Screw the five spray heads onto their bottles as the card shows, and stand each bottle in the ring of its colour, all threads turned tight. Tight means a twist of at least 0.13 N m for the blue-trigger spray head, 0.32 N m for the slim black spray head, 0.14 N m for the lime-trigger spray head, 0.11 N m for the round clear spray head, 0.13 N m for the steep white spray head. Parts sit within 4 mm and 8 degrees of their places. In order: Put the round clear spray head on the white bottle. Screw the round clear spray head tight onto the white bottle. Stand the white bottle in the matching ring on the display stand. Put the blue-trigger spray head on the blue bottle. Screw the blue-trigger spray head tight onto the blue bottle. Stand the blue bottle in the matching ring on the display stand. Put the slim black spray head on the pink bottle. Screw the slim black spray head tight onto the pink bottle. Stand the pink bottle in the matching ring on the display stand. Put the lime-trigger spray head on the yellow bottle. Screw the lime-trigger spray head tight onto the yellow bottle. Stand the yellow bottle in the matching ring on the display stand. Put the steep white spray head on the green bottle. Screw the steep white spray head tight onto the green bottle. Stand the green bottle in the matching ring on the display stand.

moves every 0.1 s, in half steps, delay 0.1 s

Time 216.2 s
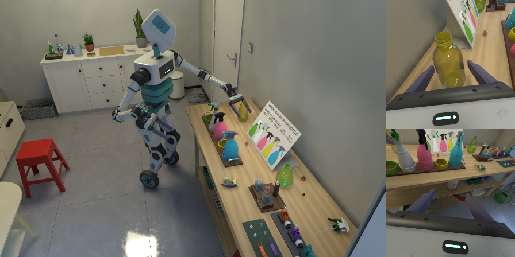C535 R454775629582556484481500402099e353774688 L595794718550556433420500440107e513754820

L500500500500500500495
L500500500500500500495
hold
L500500500500500500495
hold
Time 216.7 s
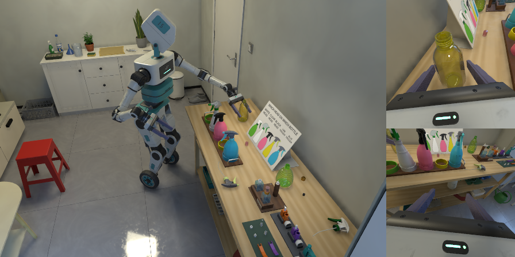C535 R454775629582556484481500402099e353774688 L596795718549556433420500440102e513754820

L500500500500500500495
hold
L500500500500500500495
hold
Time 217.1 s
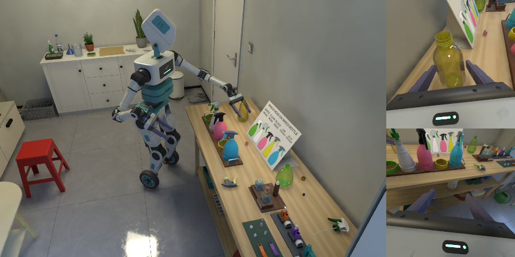C535 R454775629582556484481500402099e353774688 L596795718549556433420500440092e513754820

L500500500500500500495
hold
L500500500500500500495
hold
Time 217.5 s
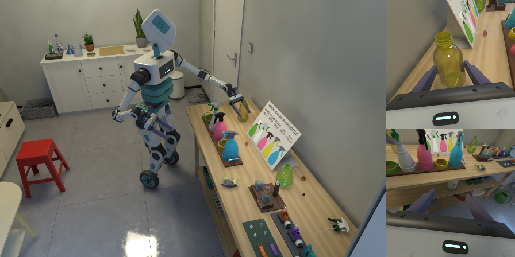C535 R454775629582556484481500402099e353774688 L596794718549556433420500440082e513754820

L500500500500500500495
hold
L500500500500500500495
hold
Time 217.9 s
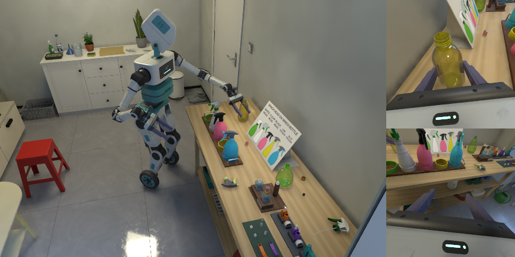C535 R454775629582556484481500402099e353774688 L596794718549556433420500440075e513754820

L500500500500500500495
hold
L500500500500500500495
hold
L500500500500500500495
L500500500500500500504
hold
L500500500500500500504
